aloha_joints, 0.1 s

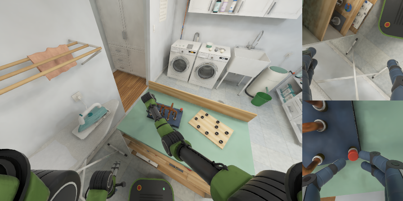R joints -27 37 62 -31 -75 -124, 678 22 960, -1 3 -100, -89 46 3, 25, tips 0 -21 143, 12 20 146, -12 23 146. L joints 1 -53 141 0 -102 2, 182 225 912, 44 3 -90, -90 -5 -44, 126, tips 0 75 145, 12 -74 147, -12 -74 147. Torso joints 706. Base. Camera 112 4 1711, 68 2 -74, 4 -100 0
[0.025, -0.923, 2.466, 0.006, -1.782, 0.031, 1.00, 0.000, 0.075, 0.145, 0.012, -0.074, 0.147, -0.012, -0.074, 0.147, -0.463, 0.644, 1.081, -0.537, -1.313, -2.158, 0.20, 0.000, -0.021, 0.143, 0.012, 0.020, 0.146, -0.012, 0.023, 0.146, 0.706, 0.000, 0.000, 0.000]

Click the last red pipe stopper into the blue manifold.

[0.025, -0.924, 2.466, 0.006, -1.781, 0.032, 1.00, 0.000, 0.075, 0.145, 0.012, -0.074, 0.147, -0.012, -0.074, 0.147, -0.488, 0.575, 1.354, -0.528, -1.504, -2.243, 0.38, 0.000, -0.033, 0.145, 0.012, 0.032, 0.146, -0.012, 0.033, 0.147, 0.706, 0.000, 0.000, 0.000]
